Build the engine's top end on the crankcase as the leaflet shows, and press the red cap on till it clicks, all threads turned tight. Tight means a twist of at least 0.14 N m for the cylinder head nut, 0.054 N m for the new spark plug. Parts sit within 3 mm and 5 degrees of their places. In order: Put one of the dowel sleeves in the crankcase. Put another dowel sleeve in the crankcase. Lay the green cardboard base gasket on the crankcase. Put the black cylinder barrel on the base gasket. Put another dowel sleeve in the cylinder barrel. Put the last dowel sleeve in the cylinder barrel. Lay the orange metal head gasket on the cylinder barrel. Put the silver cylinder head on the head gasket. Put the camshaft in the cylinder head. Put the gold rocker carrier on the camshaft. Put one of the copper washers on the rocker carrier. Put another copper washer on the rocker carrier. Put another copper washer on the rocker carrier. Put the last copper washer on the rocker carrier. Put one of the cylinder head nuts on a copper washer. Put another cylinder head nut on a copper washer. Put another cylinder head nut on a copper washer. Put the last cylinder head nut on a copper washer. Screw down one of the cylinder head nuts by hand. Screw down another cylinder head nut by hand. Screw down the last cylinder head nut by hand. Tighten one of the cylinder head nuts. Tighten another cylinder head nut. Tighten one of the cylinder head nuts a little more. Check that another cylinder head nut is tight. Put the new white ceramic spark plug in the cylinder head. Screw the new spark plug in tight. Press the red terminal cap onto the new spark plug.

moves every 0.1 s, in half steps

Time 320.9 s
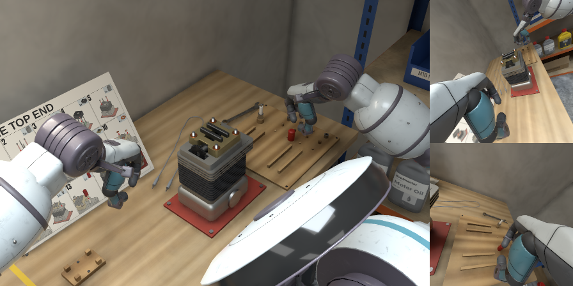C540 R555712516499600499468501595010t524536634i526580635m509554593e654714446 L451686430500600499474499404012t524465634i526419636m509446593e381658313

R581556560502506498500
R581556562502506498500
R581554562502506498500
R581554562502506498500e513526467
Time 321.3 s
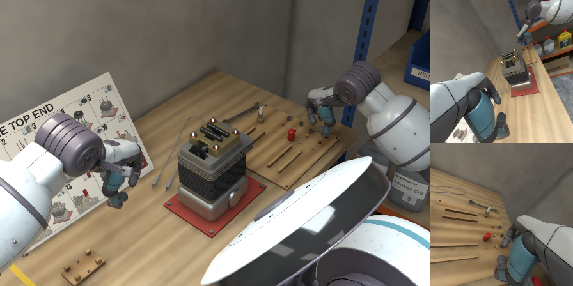C540 R572724529500600499471501596010t524536634i526580635m509554593e655725438 L452686430500600499474499404012t524465634i526419636m509446593e381658313

R579552560502506498500
R567546550502506500500
R549532537
R528518520
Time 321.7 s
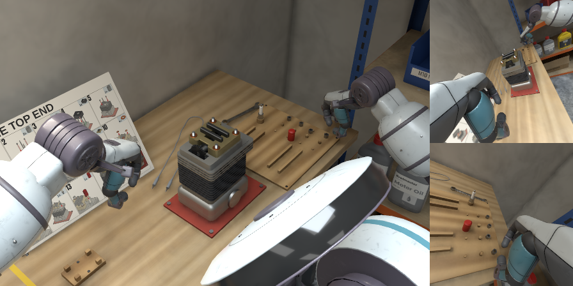C540 R585733539500600499475501597010t524536634i526580635m509554593e656728434 L452686430500600499474499404012t524465634i526419636m509446593e381658313

R509506507502502498500
hold
hold
R500500500
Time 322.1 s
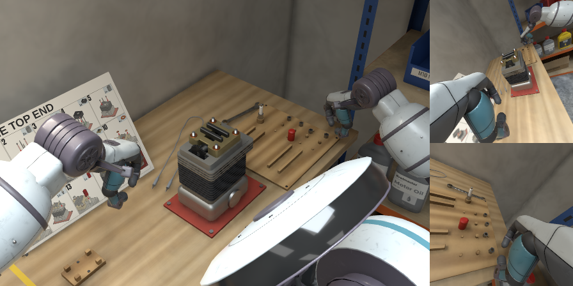C540 R586734540501600500475500597010t524536634i526580635m509554593e656728433 L451686430500600499474499404012t524465634i526419636m509446593e381658313

hold
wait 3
R480512499500490500500
R465524500500482500500
R470528501500486500500
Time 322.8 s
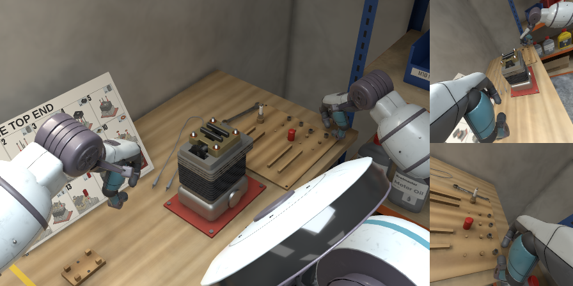C540 R583736540501600500469501595010t524536634i526580635m509554593e656728434 L452686429500600499474499404012t524465634i526419636m509446593e381658313

R488524500
R498516498
hold
hold
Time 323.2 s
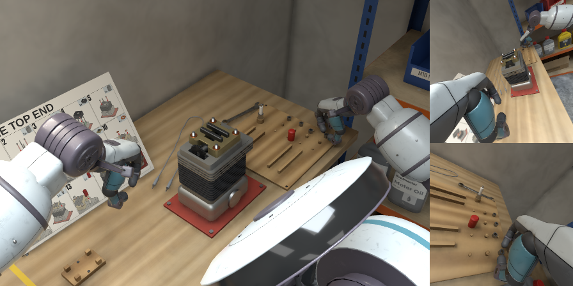C540 R581740540501600500467501595010t524536634i526580635m509554593e656730433 L452686430500600499474499404012t524465634i526419636m509446593e381658313

hold
hold
R500502500
R500506500
R500508500
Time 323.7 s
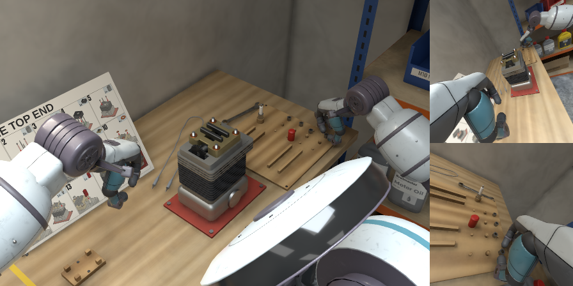C540 R581740540500600500467500595010t524536634i526580635m509554593e656730433 L451686430500600499474499404012t524465634i526419636m509446593e381658313

R500510500
R500508500
R500500500
Ri500501501
hold
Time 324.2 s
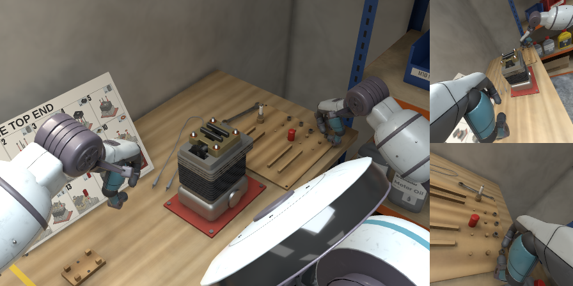C540 R581741540500600500467500595010t524537634i526580635m509554593e656730433 L451686430500600499474499404012t524465634i526419636m509446593e381658313

R500500500
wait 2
Rt500502499i500498500
Rt500505499i500495500
Rt500505500
Ri500495500
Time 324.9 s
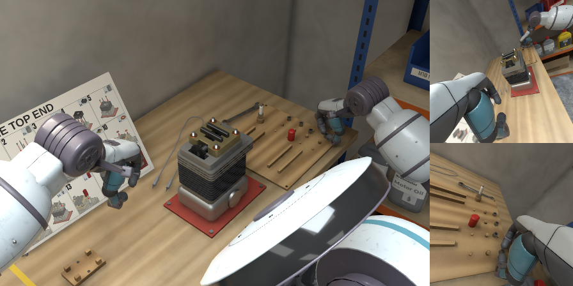C540 R581741540500600500467500595004t524541633i526576635m509554593e656730433 L451686430500600499474499404012t524465634i526419636m509446593e381658313

Ri500495500
Rt500502500i501495500
Rt500499500i500498500
Rt500500499m500500499
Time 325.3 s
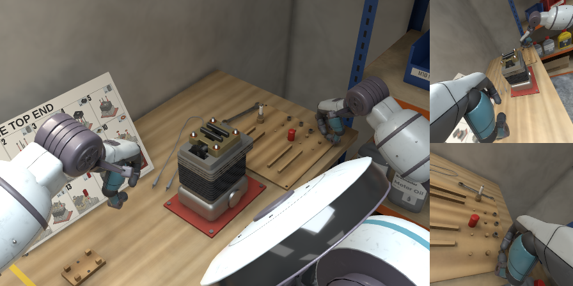C540 R581741540500600500467500595002t524541634i527572635m509554593e656730433 L451686430500600499474499404012t524465634i526419636m509446593e381658313

R500502500t500502498i500498498m500500496
Rt501503498
Rt501504499i501497499m500500496
Rm500500496
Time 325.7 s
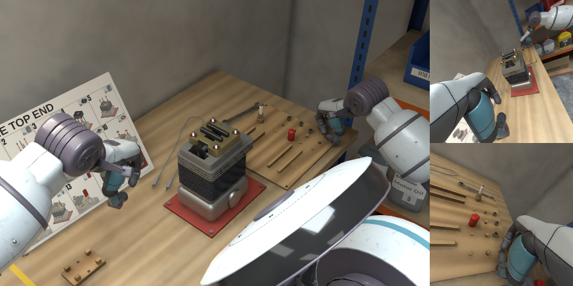C540 R581741540500600500467500595000t524542633i527572635m509554588e656730433 L451686430500600499474499404012t524465634i526419636m509446593e381658313

R500502500m500500496
Ri500497499m500500496
Rm500500496
hold
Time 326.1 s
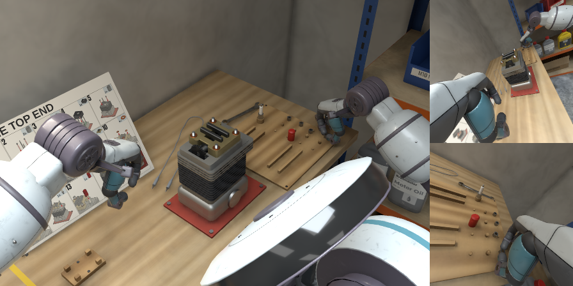C540 R581741540500600500467500595000t524542633i527571635m509554583e656730433 L451686429500600499474499404012t524465634i526419636m509446593e381658313

Rm500501497
hold
hold
R500498500
R500490500
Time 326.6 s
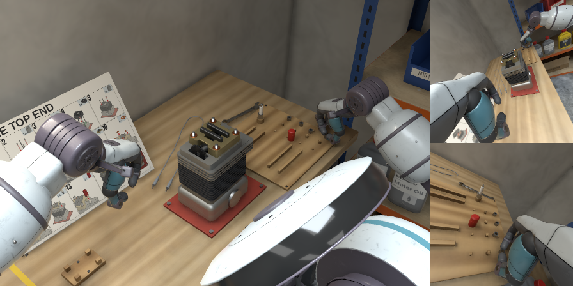C540 R581741540500600500467500595001t524542633i527571635m509555581e656730433 L451686430500600499474499404012t524465634i526419636m509446593e381658313

R500476500
R496460499
R478440487500498500500
R457424475
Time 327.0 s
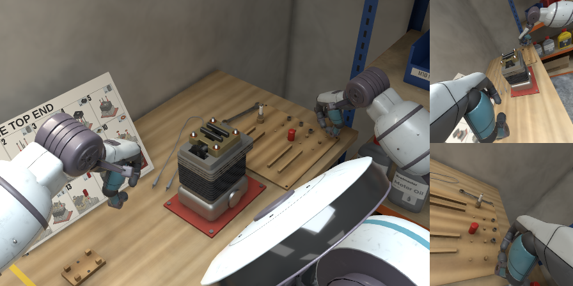C540 R578731538500600500467500594001t524542633i527572635m509555581e656727436 L452686430500600499474499404012t524465634i526419636m509446593e381658313

R441416463500498500500
R432418457500498500500
R423424454500496500500
R417432451
